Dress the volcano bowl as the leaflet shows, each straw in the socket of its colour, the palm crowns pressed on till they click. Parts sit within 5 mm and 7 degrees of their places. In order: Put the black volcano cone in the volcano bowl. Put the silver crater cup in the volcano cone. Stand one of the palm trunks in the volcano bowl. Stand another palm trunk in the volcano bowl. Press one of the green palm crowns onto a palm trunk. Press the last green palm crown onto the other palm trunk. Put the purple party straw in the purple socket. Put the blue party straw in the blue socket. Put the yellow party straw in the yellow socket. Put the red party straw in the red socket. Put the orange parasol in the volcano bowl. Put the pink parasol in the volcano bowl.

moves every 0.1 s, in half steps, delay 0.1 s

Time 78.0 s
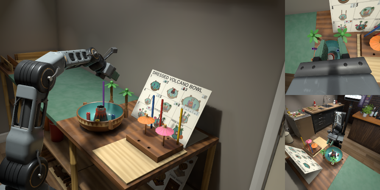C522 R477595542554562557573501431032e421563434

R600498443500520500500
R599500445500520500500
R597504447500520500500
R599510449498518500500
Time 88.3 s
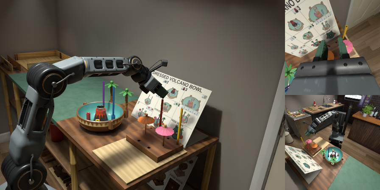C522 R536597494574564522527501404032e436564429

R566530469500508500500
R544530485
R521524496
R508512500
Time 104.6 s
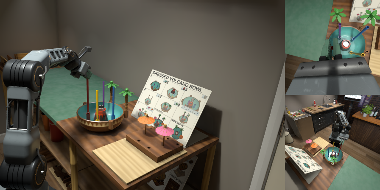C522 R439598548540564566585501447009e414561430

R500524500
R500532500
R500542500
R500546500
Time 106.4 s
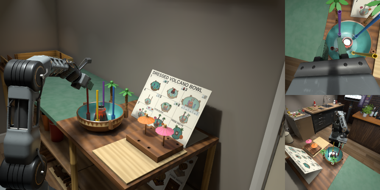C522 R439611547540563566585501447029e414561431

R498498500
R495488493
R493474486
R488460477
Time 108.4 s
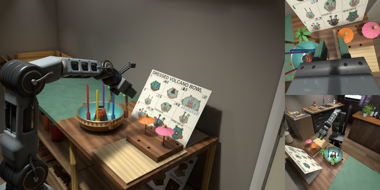C522 R500606509560566545559501419036e421560420

R561558482500508500500
R538552494
R522538501
R508520502
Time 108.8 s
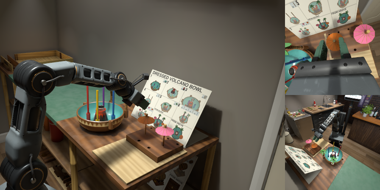C522 R512617506562567541555501416036e426561425

hold
hold
hold
R505510507
R512522511500500498488
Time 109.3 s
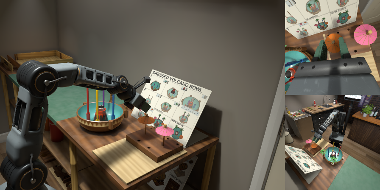C522 R512618506562567541555501416036e426561425

R518532514
R518532512
R516528512
R512520509
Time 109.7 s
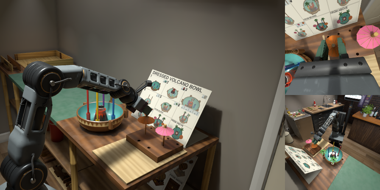C522 R516625509563566541555501416024e431563430

R505510503
hold
hold
R500500500500500500483
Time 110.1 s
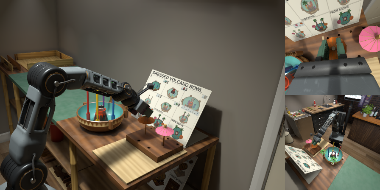C522 R517627510563566541555501416024e431563431

hold
hold
hold
hold
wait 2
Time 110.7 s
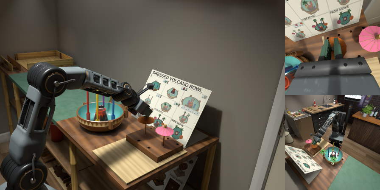C522 R517627510563566541555501416011e431563431

hold
R500498500
R500486500
R500470500
R500456500
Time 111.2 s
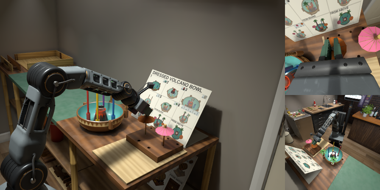C522 R517624510563566541555501416011e431563430

R498446502
R485434503
R466428507
R439432510
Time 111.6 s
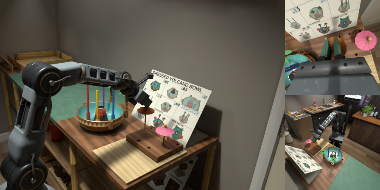C522 R513611510563566542555501416011e427562427

R417442515
R405454517
R400464518
R398474520
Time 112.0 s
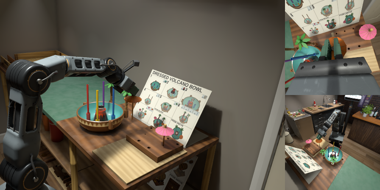C522 R494600513563566541555500416011e419559420

R398486520
R410506518
R430524512
R461532508
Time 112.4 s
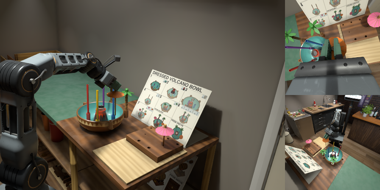C522 R476601517563566541555500416011e415559416

R483532505
R496522501
hold
hold
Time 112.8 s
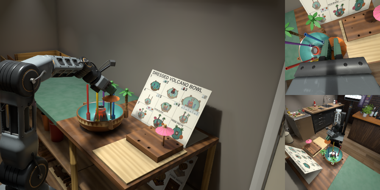C522 R474605517563566541555500416011e415559417

hold
R500506500
R500512498
R500516498
R502516498498498500500
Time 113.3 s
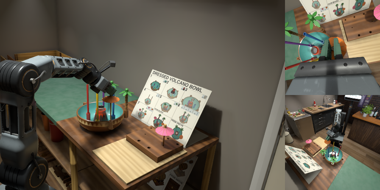C522 R474607517563566541555501416011e415559417

R500526500
R500538500
R500540500
R500532498
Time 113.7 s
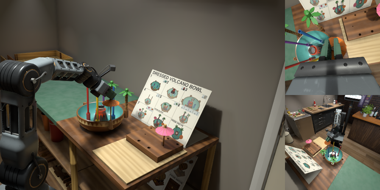C522 R474613517562566541555500417011e416559418

R500518500
R500506500
hold
hold
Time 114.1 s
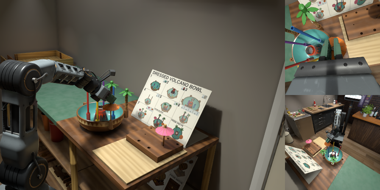C522 R474616517562566541555500417011e416559419

R500500500500500500520
hold
hold
hold
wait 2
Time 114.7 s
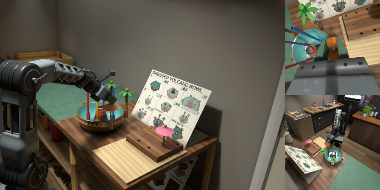C522 R474616517562566541555500417031e416559419

R496494497
R489482492
R484468487500500500505
R486460481
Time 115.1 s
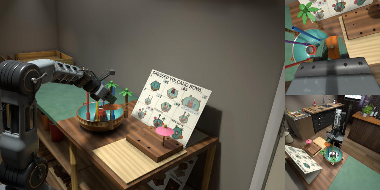C522 R472614515563566541555500417031e415559416

R508460473500502500500
R541466460500504500500
R572478450500506500500
R589488445500510498500
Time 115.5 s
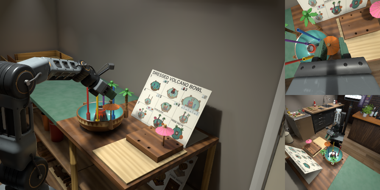C522 R475607510563566541554500416036e413559412

R600498443501514496500
R604504444501516496500
R603508446500518498500
R605512448500518498500
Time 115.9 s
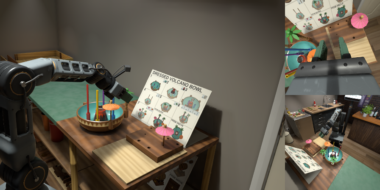C522 R495605499567565536547500412036e414559412

R604518450501518496500
R604524452503516496500
R597530457503512496500
R587536465500508498500
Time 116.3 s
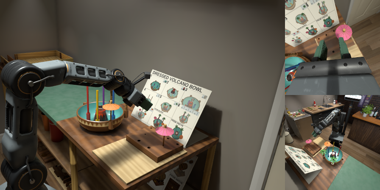C522 R517609488572564528536500407036e420559417

R566540477500506498500
R543536491
R520526500
R508512502
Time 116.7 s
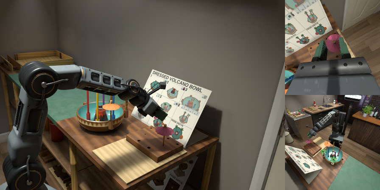C522 R531617483574563525532501405036e429561422

hold
hold
R506510501
R513524505500500500488
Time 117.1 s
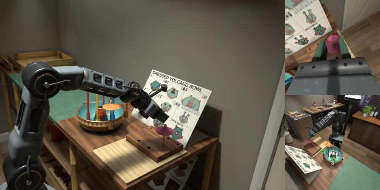C522 R532619483574562525532501405036e430562423

R519532506
R519534508
R515528505
R513522505
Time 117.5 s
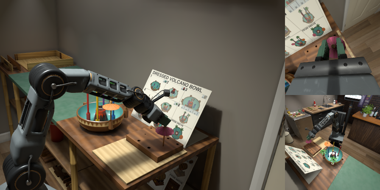C522 R536626485574563525532501405024e435563426

hold
hold
hold
R500500500500500502483
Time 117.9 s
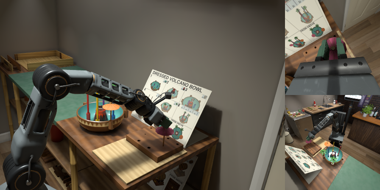C522 R537627485574563525532501405024e436564427

hold
hold
hold
hold
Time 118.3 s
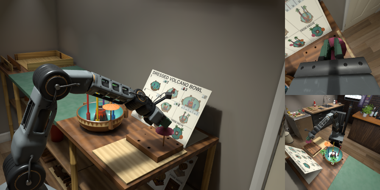C522 R537627485573563525532501405012e436564427

hold
R500492500
R500480500
R500464500
R500450500
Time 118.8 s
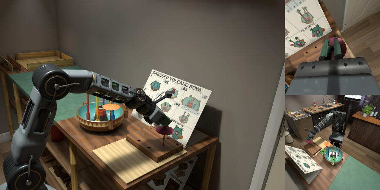C522 R537624485573563525532501405011e435563426

R493434505
R483422515
R465418530498498498500
R448418542498496500500
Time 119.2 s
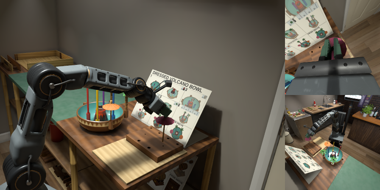C522 R535612486573563525532501405011e432562425

R436422550500494500500
R431428555502492500500
R426434560500492500500
R423440564500490500500
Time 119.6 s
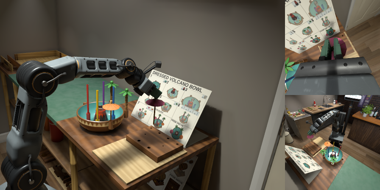C522 R521594498573563528536500407011e425560423

R421444565500488500500
R421448565500486500500
R419452565500486500500
R417458566500486500500
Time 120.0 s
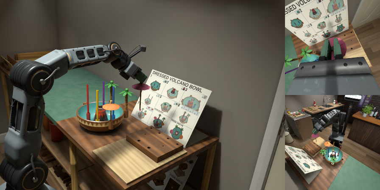C522 R504582511570563534544500410011e422560424

R416462568502486500500
R413466572502484502500
R412470571500484502500
R412474571500484500500
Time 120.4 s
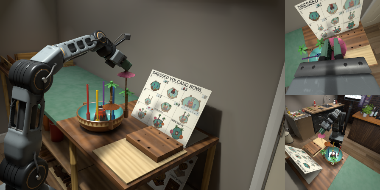C522 R488575523566563540552500414011e421561427

R411480573500484500500
R411486573500484500500
R411494573500484500500
R410502571502486500500
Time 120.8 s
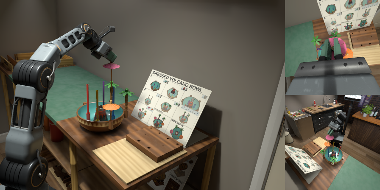C522 R469571539561563547561500421011e419563436

R410512571502486500500
R412524571500486500500
R416538568500488500500
R422554561500490500500
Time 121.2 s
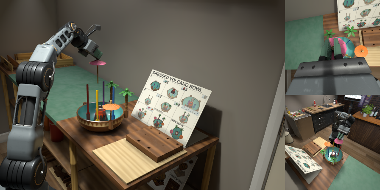C522 R450573553556563553569500427011e416567446

R432570553502490500500
R444586543500492500500
R459594530500494500500
R474592519
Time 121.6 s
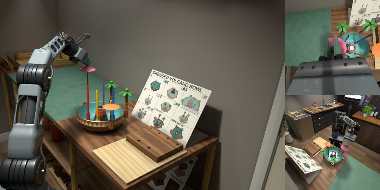C522 R434590565553563557574500432011e411571453

R488578510
R495558503
R498534500
R500512498
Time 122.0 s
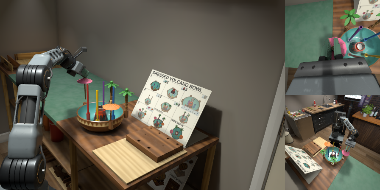C522 R431604567552563558574500433011e410571454

hold
R500500500
R500500500
R500502500500498500500
R500508498
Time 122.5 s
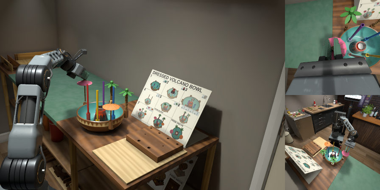C522 R431605567552563558574500433011e410571453

R499512496500498502500
R498514498
R500522498
R500536500
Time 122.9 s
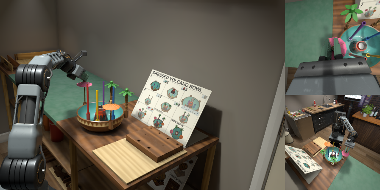C522 R431607567551563558575501434011e410571453

R500540500
R500534500
R500522500
R500510500
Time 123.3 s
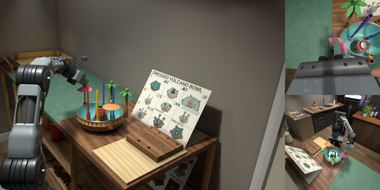C522 R431615567551563558575500434011e410571453

hold
hold
R500500500500500500520
hold
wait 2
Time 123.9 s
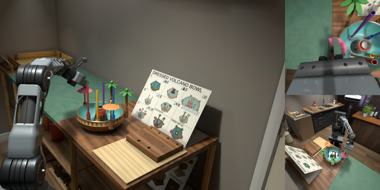C522 R431616567551563558575501434011e410571454

hold
R500500500
hold
hold
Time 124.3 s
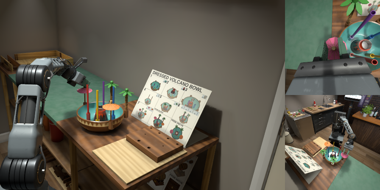C522 R431616567551563558575501434031e410571454

R496494497
R492484490
R485468485
R480454477
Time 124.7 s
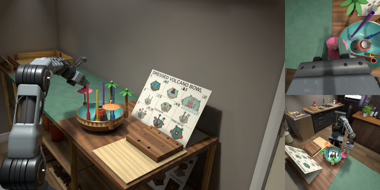C522 R430614565551563558575500434031e410570452

R468442477500500500540
R452436478500500500540
R437442481500500500540
R430456481500500502540
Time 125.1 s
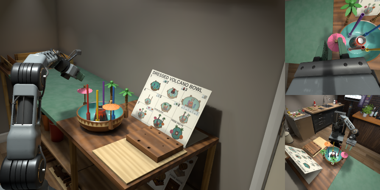C522 R423603561551563559575500434031e408568448

R438472485500500500540
R455482489500500500540
R475492493500500500540
R491496496500500500538
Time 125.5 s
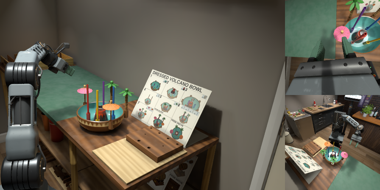C522 R411596558551563559575501434056e405567446

hold
hold
hold
hold
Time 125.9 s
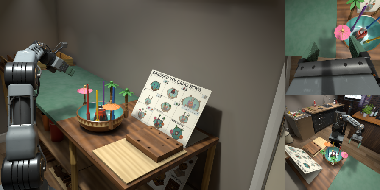C522 R409596557551563559575501434094e404567446

hold
hold
hold
hold
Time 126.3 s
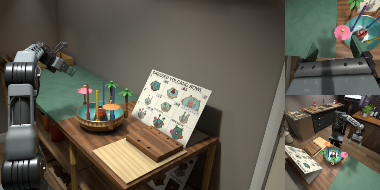C522 R409596557551563559575501434094e404567446

hold
hold
hold
hold
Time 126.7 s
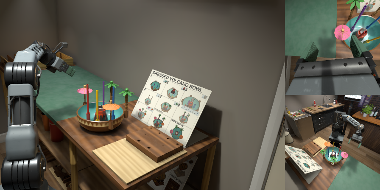C522 R409596557551563559575501434094e404567446

done
